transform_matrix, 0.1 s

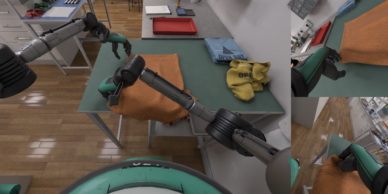R 373 138 916, 0 0 -100, 31 95 0, 0, tips 14 42 123, 17 57 126, 4 55 125, -13 48 122, -27 50 110. L 659 123 931, 3 -6 -100, -52 85 -7, 40, tips 15 -19 125, 21 -74 125, 4 -74 125, -13 -75 121, -28 -77 109. Base. Head 0 52. Camera 104 0 1340, 56 0 -83, 0 -100 0
right matrix: -0.951 0.309 -0.001 0.373 0.309 0.951 0.002 0.138 0.001 0.002 -1.000 0.916; gripper: 0.000; thumb: 0.014 0.042 0.123; index: 0.017 0.057 0.126; middle: 0.004 0.055 0.125; ring: -0.013 0.048 0.122; little: -0.027 0.050 0.110
left matrix: -0.855 -0.518 0.032 0.659 -0.519 0.852 -0.061 0.123 0.004 -0.069 -0.998 0.931; gripper: 0.040; thumb: 0.015 -0.019 0.125; index: 0.021 -0.074 0.125; middle: 0.004 -0.074 0.125; ring: -0.013 -0.075 0.121; little: -0.028 -0.077 0.109
base: 0.000 0.000 0.000
head: 0.000 0.908

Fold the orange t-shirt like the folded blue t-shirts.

right matrix: -0.951 0.311 -0.001 0.374 0.311 0.951 -0.003 0.137 0.001 -0.003 -1.000 0.912; thumb: 0.019 0.069 0.110; index: 0.019 0.037 0.118; middle: 0.004 0.047 0.122; ring: -0.013 0.049 0.122
left matrix: -0.855 -0.519 0.023 0.658 -0.519 0.853 -0.044 0.109 0.003 -0.049 -0.999 0.928; index: 0.021 -0.075 0.125
